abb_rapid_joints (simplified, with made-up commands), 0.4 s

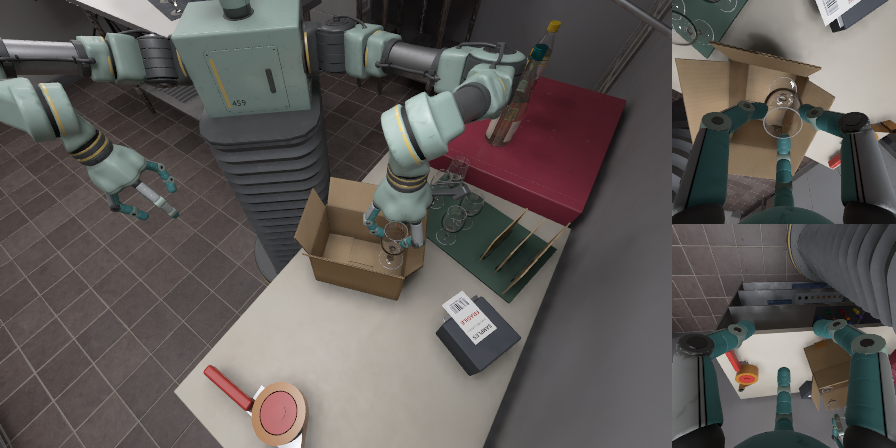R joints 129 50 -117 125 -87 81 113, 390 -184 260, 2 21 -98, -35 92 19, 75, tips 0 -45 146, 40 23 146, -39 23 146. L joints 100 51 -84 98 -128 129 28, 496 297 254, 0 0 -100, 90 43 0, 40, tips 0 27 146, 25 -14 146, -24 -14 146. Torso joints 406. Base. Camera 800 198 754, -55 -2 -83, 5 100 -6
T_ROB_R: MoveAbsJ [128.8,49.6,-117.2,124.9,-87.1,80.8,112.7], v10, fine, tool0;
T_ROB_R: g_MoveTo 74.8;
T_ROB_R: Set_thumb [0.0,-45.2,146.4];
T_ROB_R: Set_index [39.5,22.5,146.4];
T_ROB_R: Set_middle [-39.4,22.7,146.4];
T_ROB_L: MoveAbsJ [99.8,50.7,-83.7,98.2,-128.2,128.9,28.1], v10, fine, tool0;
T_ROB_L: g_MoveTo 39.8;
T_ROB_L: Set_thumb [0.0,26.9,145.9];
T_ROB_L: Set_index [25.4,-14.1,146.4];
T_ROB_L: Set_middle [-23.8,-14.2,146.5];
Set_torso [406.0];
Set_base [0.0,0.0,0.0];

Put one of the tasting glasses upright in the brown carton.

T_ROB_R: g_MoveTo 75.2;
T_ROB_R: Set_index [39.7,22.3,146.3];
T_ROB_R: Set_middle [-39.8,22.4,146.3];
T_ROB_L: MoveAbsJ [97.4,51.1,-83.3,98.5,-128.3,127.0,28.9], v40, fine, tool0;
T_ROB_L: g_MoveTo 24.9;
T_ROB_L: Set_thumb [0.0,19.6,143.4];
T_ROB_L: Set_index [13.7,-7.9,142.4];
T_ROB_L: Set_middle [-12.0,-8.7,142.4];
